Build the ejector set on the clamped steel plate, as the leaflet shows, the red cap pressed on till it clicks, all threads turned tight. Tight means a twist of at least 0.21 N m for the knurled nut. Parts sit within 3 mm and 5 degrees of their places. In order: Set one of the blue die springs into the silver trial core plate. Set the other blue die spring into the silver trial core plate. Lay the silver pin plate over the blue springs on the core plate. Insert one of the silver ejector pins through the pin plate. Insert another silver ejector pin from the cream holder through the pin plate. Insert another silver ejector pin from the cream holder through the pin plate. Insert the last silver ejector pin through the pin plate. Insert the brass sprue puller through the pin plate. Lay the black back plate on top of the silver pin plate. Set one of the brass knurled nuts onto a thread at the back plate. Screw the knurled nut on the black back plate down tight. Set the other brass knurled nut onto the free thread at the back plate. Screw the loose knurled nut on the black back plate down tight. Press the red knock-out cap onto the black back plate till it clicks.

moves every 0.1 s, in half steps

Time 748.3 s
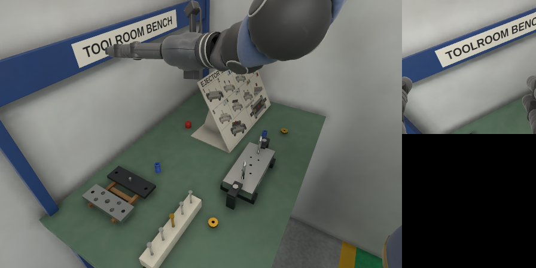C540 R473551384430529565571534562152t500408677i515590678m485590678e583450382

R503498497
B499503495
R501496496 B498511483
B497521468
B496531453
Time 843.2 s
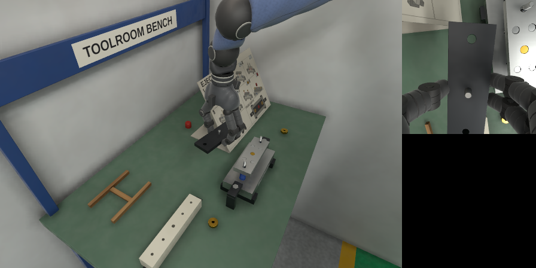C540 R516619400499600500576501435050t500463676i515535678m485535678e618498409

R590478520500464498500e585522531
R574494516498474498500
R547510508498486498500
R522514501500492498500
hold
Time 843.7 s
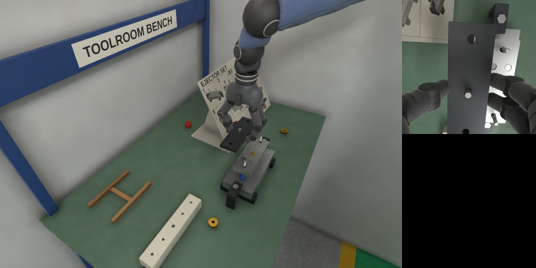C540 R530621403500600500587500450050t500463676i515535678m485535678e634503415

hold
hold
hold
R516492485500502500500
R529492470
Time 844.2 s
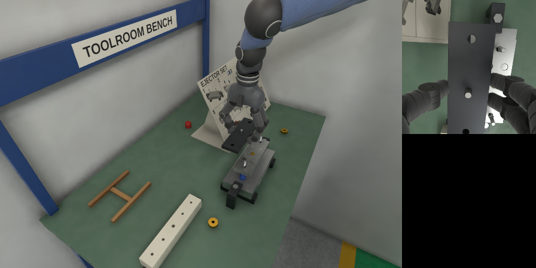C540 R533621401500600500586500450050t500463676i515535678m485535678e635503415

R542494458
R545498455500502502500e538506506
R534504465e527508506
R519508478e511510505
R508512490e499512504
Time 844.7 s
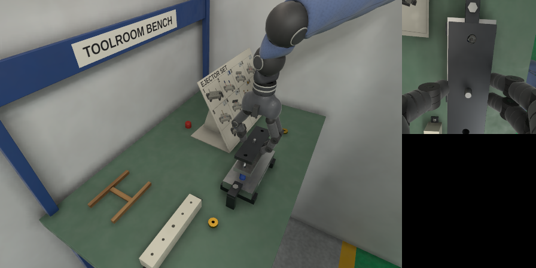C540 R541624393499600500586501449050t500463676i515535678m485535678e643504416

R501512496500500500500e499514506
R501510496e499512506
R501508496e499510506
R501500496e499508504
Re502506502
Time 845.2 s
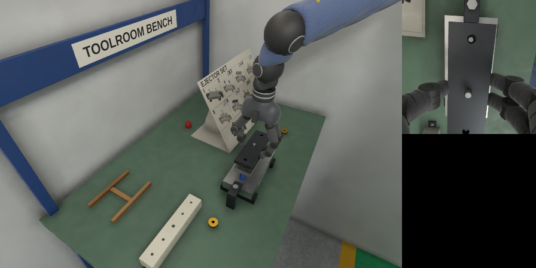C540 R541628393499600500586501449050t500463676i515535678m485535678e642506417

hold
hold
R501502496
R501512496
R500514498
R500508498
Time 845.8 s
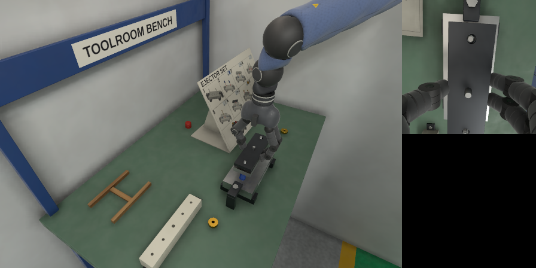C540 R541631393499600500586501449050t500463676i515535678m485535678e641508418

hold
R501494496
hold
hold
R500496498t500524493i500480495m500480495
Rt500508499i500493499m500493499
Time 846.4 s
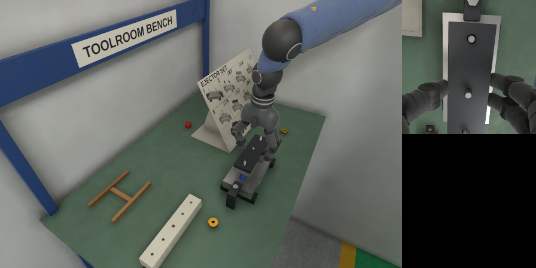C540 R541633393499600500586501449050t500462676i515535678m485535678e641509419

Rt500499500i500501500m500501500
R501492496t500498500i500502500m500502500
R501474496t500497500i500503500m500503500
R497452493500498500500t500497500i500504500m500504500e510478490
R487434477503482503500t500496500i500505500m500505500e500462480
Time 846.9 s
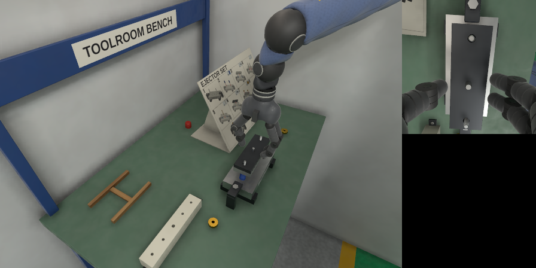C540 R541625392498600500587502451059t500458677i515539679m485539678e642506417

R473430455509462506500t500498500e491456475
R461450436517442514500e484462478
R453476426524426520500e481472484
R455494427528420521500e474482486
R456502429529418517500e470488489
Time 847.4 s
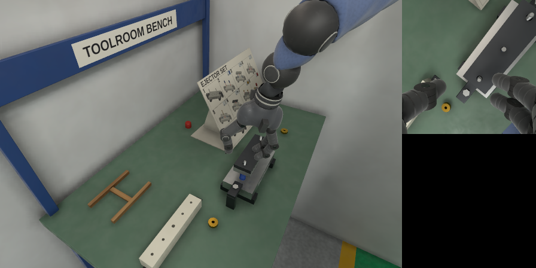C540 R529617375479597514597519515063t500457677i515542678m485542678e636495410

R456506429525416508500e457492489
R454512428521414498500e444494486
R454516432514414485500e430494483
R453520434506416475500e415498477
R453528436499418467500e402504472
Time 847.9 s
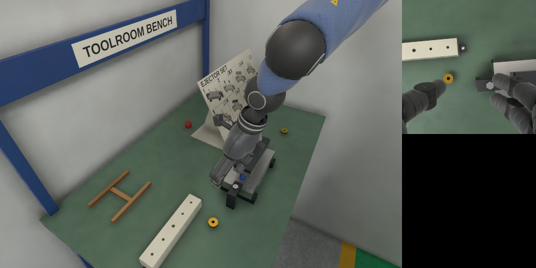C540 R516622356481598509556503583063t500457677i515542678m485542678e616491404

R454538439496420464500e388510467
R459556444492426470500e390522470
R468568452493434478500e401532474
R482564471496460489500e435536490
R495548487e467532503
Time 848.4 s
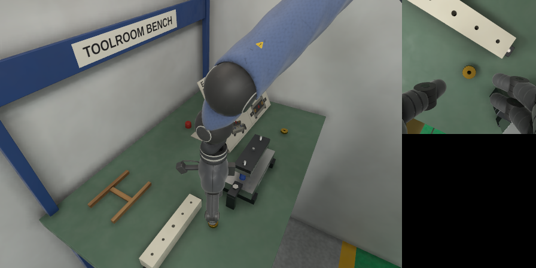C540 R508639345501600500504500600063t500457677i515542678m485542678e588496395

R503524495e490520510
R503504497500500502500
hold
hold
R498498498
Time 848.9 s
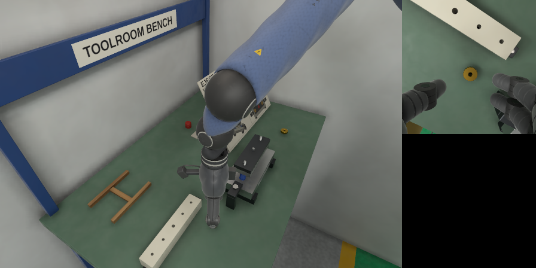C540 R508640345500600500504500600063t500457677i515542678m485542678e587498395

hold
R498498498
R498498498
hold
hold
R500512498t500508500i500494500m500495500
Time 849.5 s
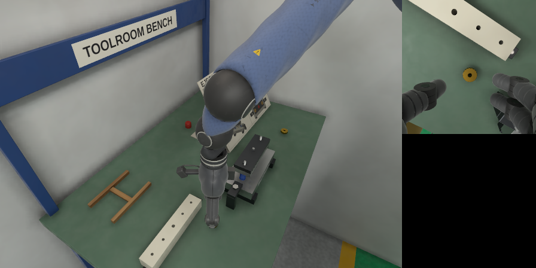C540 R507641345500600500504500600063t500457677i515542678m485542678e586498395

R502528498t500510500
R502542498t500505500i500494500m500495500
R502552498t500505500i500494500m500494500
R502552498m500494500
R500542498t500504499i500497499m500497499e483528504
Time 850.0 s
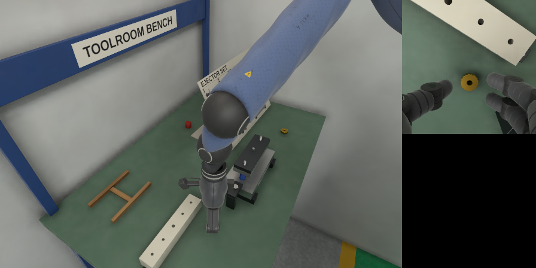C540 R508653345500600500504500600045t500466677i515533679m485534678e582507398

R501530496t500511497i500491498m500492498
R501518496t500499500i500499500m500499500
R500508498t500497501
hold
hold
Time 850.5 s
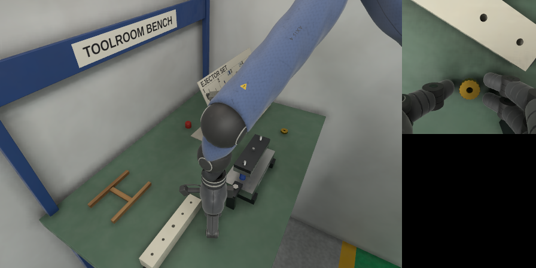C540 R508658345500600500504500600040t500467677i515530678m485531678e580509398

Rt500504500i500497500m500496500
Rt500505500i500496500
Rt500505500m500495500
Rt500505500i500496500m500495500
Rt500505500i500496500m500496500
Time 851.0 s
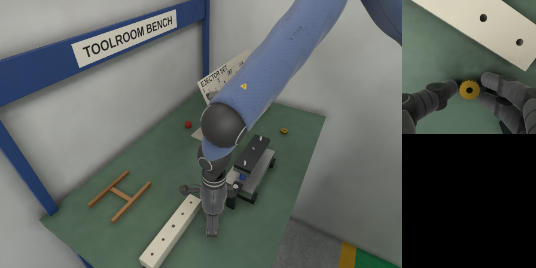C540 R508658345500600500504500600031t500473677i515526678m485526678e580509398

Rt500505500i500496500m500496500
Rt500505500i500496500m500496500
Rt500505500i500496500m500496500
Rt500501500i500496500m500495500
Ri500499500m500501500
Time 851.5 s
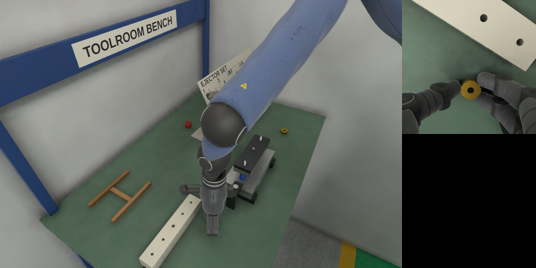C540 R508658345500600500504500600022t500477677i515520678m485521678e580509398

Rt500508497i500496498m500495498
Rt500515494i500491496m500490496
R501498496t500521492i500487495m500485495
R502482498t500518493m500485495
R504460501
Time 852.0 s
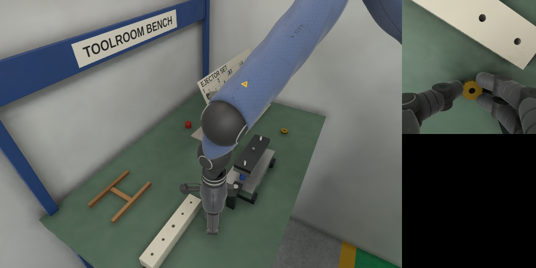C540 R508657345500600500504500600017t500481676i515519677m485521678e580509398

R510436510500494500500m500484494
R518418520500488500500e555448502
R529410535500484500500e572442506
R539410547500478500500e584448508
R543416555500476498500e591460516
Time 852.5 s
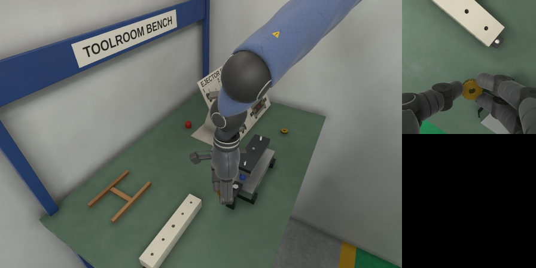C540 R516633355499600500489500599017t500481676i515519677m485521678e598495399

R544422559500474498500e593490533
R548424562500474498500e595496533
R549428564500474498500e592484518
R551432565500478498500e589478507
R548442560500482498500e581484506
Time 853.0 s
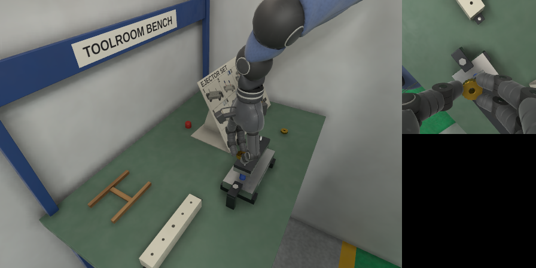C540 R529614373499600499467500594017t500481676i515519677m485521678e625489405

R537472547502488498500e554496508
R524502530502494498500e525508510
R512510513e508508508
R503504503
hold
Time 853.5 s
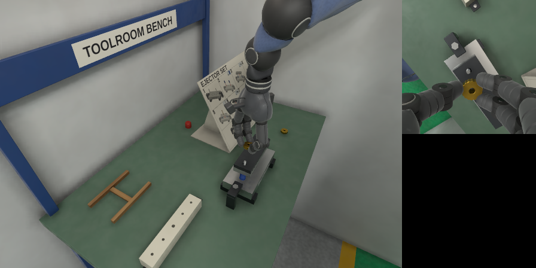C540 R534614379500600500463500593017t500481676i515519677m485521678e633489406

hold
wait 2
R501496496
hold
R501496496500498500500
hold
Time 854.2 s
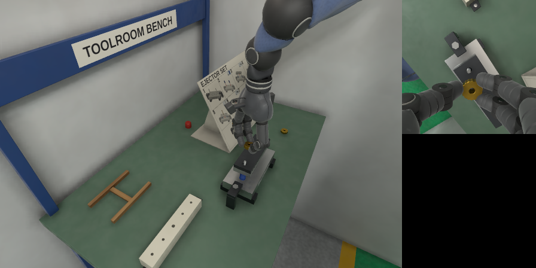C540 R534613379500600500462500593017t500481676i515519677m485521678e633489406

hold
R497510493
R494522490
R492530488
R492534488
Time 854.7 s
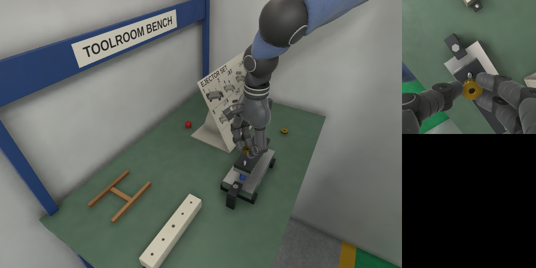C540 R533618378500600500462500592017t500481676i515519677m485521678e630491407

R496530491
R499520496
R501508496
hold
hold
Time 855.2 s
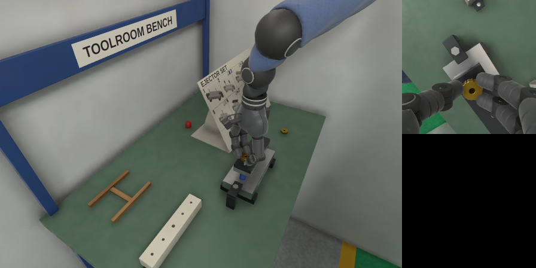C540 R532624377500600500462500593017t500481676i515519677m485521678e628494409

hold
R501500496
R501504496e501520513
R500506498e500532518
R498506498t500516494m500483494e500530518
R501508496e499522512
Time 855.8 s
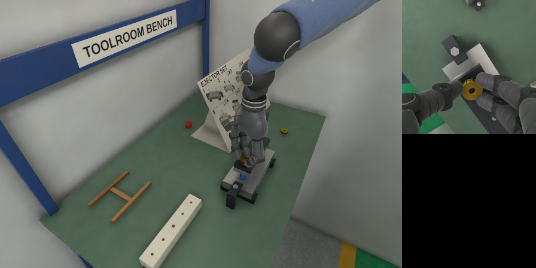C540 R532625377500600500462500593017t500481676i515519677m485521678e628498411

R501506496
R499502496
hold
Rt500514494i500491497m500485494
R501496496t500515494i500490497m500484494
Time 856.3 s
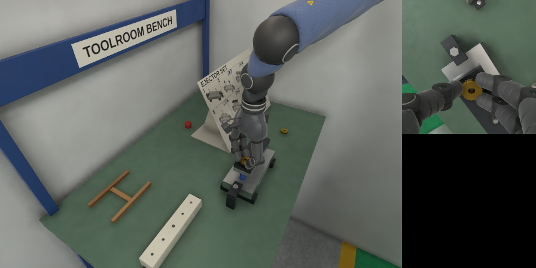C540 R532627377500600500462500593017t500480676i515518677m485521678e627500412

R501496496500504500500t500516493
R499498496500522500500
R499498496500546500500
R497498497500570500500
R496498499500588500500e498518510
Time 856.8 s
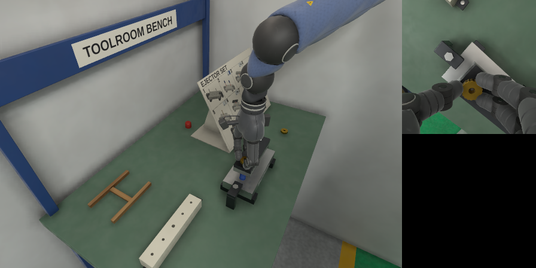C540 R532627377500600500494500600017t500480676i515518677m485521678e627502413

R496498499500594500500
R496498499500596500500e500520510
R496498501500596500500
R498498502502594498500e500518510
R498498502502594498500
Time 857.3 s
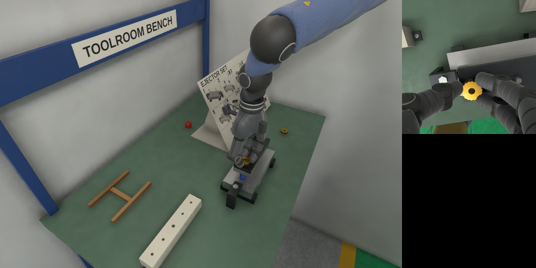C540 R531627378500600500575500566017t500480676i515518677m485521678e626505415

R498498502500596500500e506518510
R500498502500596500500
R502498502502596500500
R502498502502594500500e506518510
R502498502502594500500
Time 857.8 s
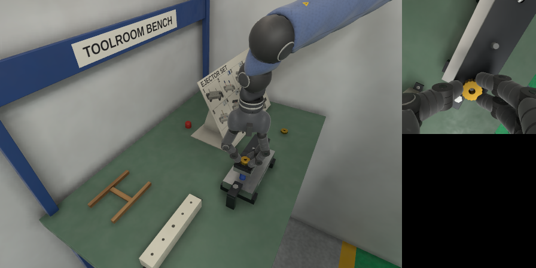C540 R531627379500600500598500480017t500481676i515518677m485521678e627510417

R502498502502596500500e506516510
R504498501500596500500m500483493
R504498501500596500500e508520510
R504498501502596498500
R504498499502594498500e505514507
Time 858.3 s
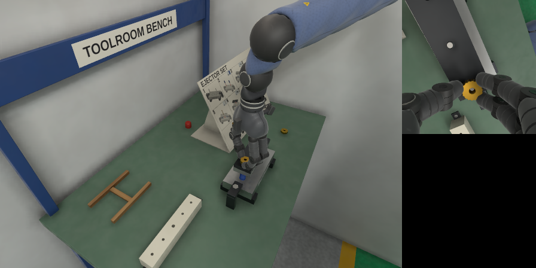C540 R532627379500600500551500414017t500481676i515519677m485521677e628514419

R504498499502592500500
R505498497502592500500e508514508
R505498497500592500500
R505498497500592498500e505514507
R505498495500590498500
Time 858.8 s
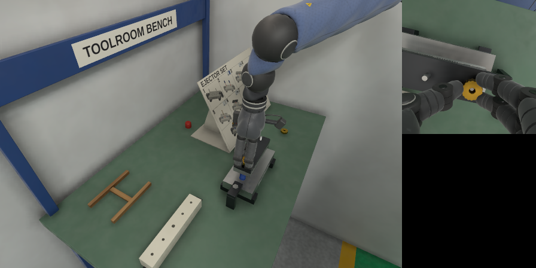C540 R533627379500600499458499409017t500481676i515519677m485521677e630517421

R503498495502590498500e503510505
R503498495502590498500
R503498495502588498500e502504502
R501498494500588500500e502480492
R501498494500590500500
